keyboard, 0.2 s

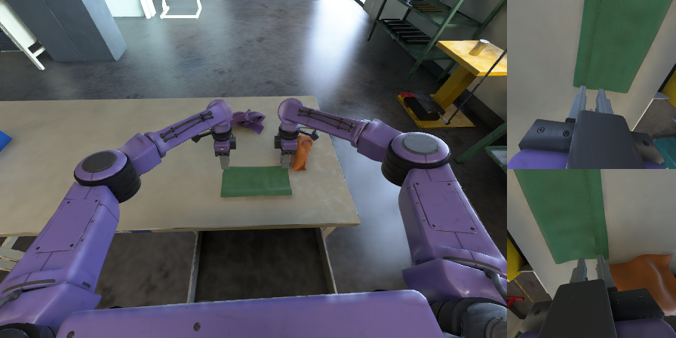R 121 593 456, 1 98 -20, -2 20 98, 22. L -107 594 451, 0 98 -19, 3 -19 -98, 22. Base. Head -3 54. Camera 1475, 0 81 58, 100 0 0

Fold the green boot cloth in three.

R> a4 r1 s14 i2 L> d3 r1 s13 i2
